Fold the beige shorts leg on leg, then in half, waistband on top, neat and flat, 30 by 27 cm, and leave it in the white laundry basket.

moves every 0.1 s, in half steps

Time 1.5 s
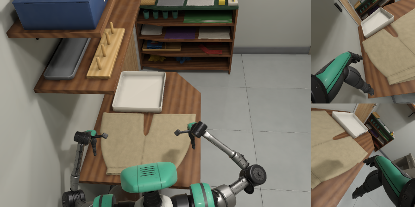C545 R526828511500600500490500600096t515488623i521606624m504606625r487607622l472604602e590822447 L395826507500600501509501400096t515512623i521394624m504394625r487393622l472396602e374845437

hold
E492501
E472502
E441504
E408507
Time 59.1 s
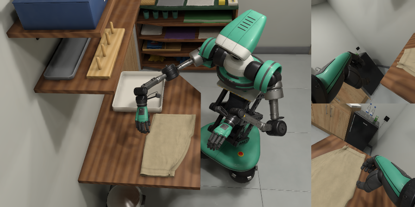C545 R463846550515599492486494401040t515519624i521574625m504574625r488575622l472577609e500824645 L551833501460580455553560560040t515481624i521426625m504426626r488425621l473423609e651860548

hold
R502500501500500500500
hold
hold
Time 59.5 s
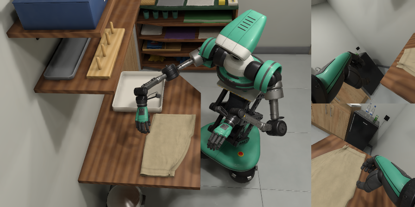C545 R464846550515599493486495401040t515519624i521574625m504574625r488575622l472577609e500824645 L551833501460580455553560560040t515481624i521426625m504426626r488425621l473423609e651860548

R500502500t500496500i500504500m500504500r500504500l500504500 L491500511504498498500t500504500i500496500m500496500r500496500l500496500
R501506498t500490500i500510500m500510500r500509500l501510500 L481504520508494496500t500510500i500490500m500490500r500491500l500493500
R500512497t500485500i500515500m500515500r500514500l501511500 L471506528509492495500t500515500i500485500m500485500r500486500l500489500
R500514497t500483500i500517500m500517500r500516500l501512498 L466510532512490495500t500517500i500483500m500483500r500484500l500488498
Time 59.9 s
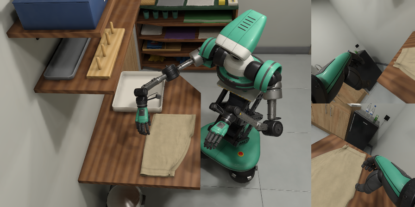C545 R463848550515599493486495401063t515508624i521586626m504586625r488586622l473587609e501825645 L547834505463583458552556565063t515492624i521414625m504414626r488414622l472413610e646861548

R501516498t500485500i500514500m500514500r500514500l500509497 L463512535515488494500t500515500i500486500m500486500r500486500l500489497
R503516497500498500500t500491500r500509500l500508497 L461514538516486493500l500492497
R503518497l500504499 L460516542516486493500
R501520496 L457520542516486493500t500501500
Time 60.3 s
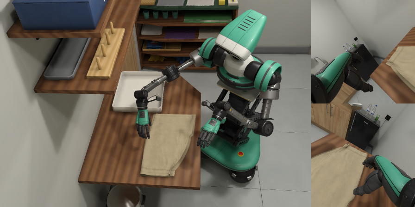C545 R464852549515599493487495401086t515496624i521597626m504597625r488598622l473596606e501826644 L539838514471589465547545576086t515504624i521403625m504403626r488403622l472404606e633861550

R500522497l500502499 L457524542516486493500l500499500
R500522497 L457526542518486494500l500499500e440490515
R503522497502498501500 L459530544519484495500l500498499e452482504
R503522497 L460532542519484495500e460472492
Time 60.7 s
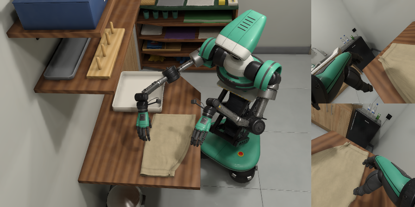C545 R464856548515599494487496401086t515496624i521597626m504597625r488598622l473598605e502828644 L531844522478594474540533585086t515504624i521403625m504403626r488403622l473403606e621859553

R501520496 L461532541518484497500e466468487
R501522496501500498500l500499501 L464536537518484497500e466470490
R503522497 L465538536518484497500l499498499e464482506
R503522497l499500500 L466542534517484498500e462494523
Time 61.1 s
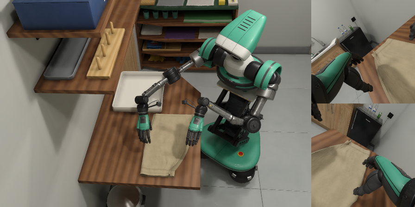C545 R464860548515599494487496401086t515496624i521597626m504597625r488598622l472598606e503829643 L524850529482597483532522592086t515504624i521403625m504403626r488403622l473404607e614853552

R503522497500498500500l500501500 L468544533517484498500
R501520496 L472544531516484500500
R501520498 L474544528513486500500
R500516497 L477544525513486500500
